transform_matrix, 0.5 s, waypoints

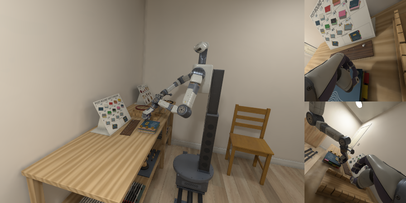R 479 -39 161, 12 64 -76, 13 75 65, 14, tips 15 32 124, 24 62 125, 7 61 125, -10 40 66, -21 39 59. L 508 261 37, 1 0 -100, -82 -58 0, 0, tips 17 -40 106, 19 -50 107, 7 -45 63, -10 -42 56, -22 -41 51. Base. Camera 41 1583 590, 29 -92 -25, -95 -31 5
right matrix: -0.983 0.134 0.122 0.479 0.182 0.748 0.639 -0.039 -0.006 0.650 -0.760 0.161; gripper: 0.014; thumb: 0.015 0.032 0.124; index: 0.024 0.062 0.125; middle: 0.007 0.061 0.125; ring: -0.010 0.040 0.066; little: -0.021 0.039 0.059
left matrix: 0.578 -0.816 0.005 0.508 -0.816 -0.578 -0.001 0.261 0.004 -0.004 -1.000 0.037; gripper: 0.000; thumb: 0.017 -0.040 0.106; index: 0.019 -0.050 0.107; middle: 0.007 -0.045 0.063; ring: -0.010 -0.042 0.056; little: -0.022 -0.041 0.051
base: 0.000 0.000 0.000

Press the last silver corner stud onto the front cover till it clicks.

right matrix: -0.983 0.135 0.122 0.480 0.182 0.748 0.638 -0.038 -0.005 0.650 -0.760 0.161; little: -0.021 0.040 0.059
left matrix: 0.577 -0.817 0.001 0.536 -0.817 -0.577 0.002 0.262 -0.001 -0.002 -1.000 0.073; thumb: 0.019 -0.047 0.102; index: 0.020 -0.045 0.103; middle: 0.007 -0.044 0.065; ring: -0.010 -0.043 0.058; little: -0.021 -0.041 0.051
